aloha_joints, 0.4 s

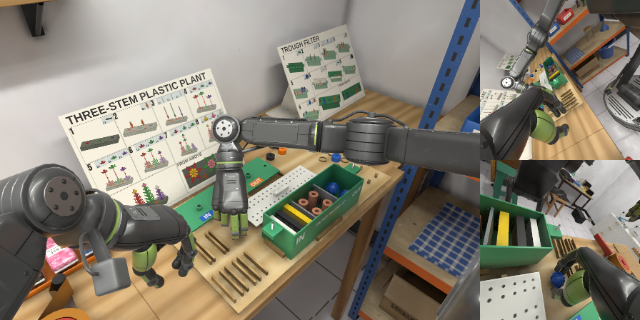R joints 68 9 -69 45 98 -97 -106, 499 -49 36, -1 0 -100, -77 63 1, 29, tips 15 25 124, 24 68 125, 6 69 125, -10 40 63, -21 39 57. L joints 87 64 -82 114 116 -68 -44, 389 184 201, -1 0 -100, -1 100 0, 20, tips 15 -30 124, 24 -64 126, 6 -65 126, -10 -40 66, -21 -39 60. Torso joints 458. Base. Camera 110 300 614, 59 -54 -60, -67 -74 0
[1.511, 1.121, -1.425, 1.984, 2.022, -1.179, -0.769, 0.20, 0.015, -0.030, 0.124, 0.024, -0.064, 0.126, 0.006, -0.065, 0.126, -0.010, -0.040, 0.066, -0.021, -0.039, 0.060, 1.180, 0.157, -1.209, 0.790, 1.717, -1.698, -1.857, 0.30, 0.015, 0.025, 0.124, 0.024, 0.068, 0.125, 0.006, 0.069, 0.125, -0.010, 0.040, 0.063, -0.021, 0.039, 0.057, 0.458, 0.000, 0.000, 0.000]

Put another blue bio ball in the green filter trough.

[1.512, 1.120, -1.425, 1.986, 2.021, -1.179, -0.765, 0.20, 0.015, -0.029, 0.124, 0.024, -0.063, 0.126, 0.006, -0.065, 0.126, -0.010, -0.040, 0.066, -0.021, -0.039, 0.060, 1.212, 0.367, -1.128, 1.064, 1.848, -1.740, -1.619, 0.14, 0.015, 0.030, 0.123, 0.023, 0.066, 0.125, 0.006, 0.066, 0.125, -0.010, 0.041, 0.059, -0.021, 0.040, 0.054, 0.458, 0.000, 0.000, 0.000]
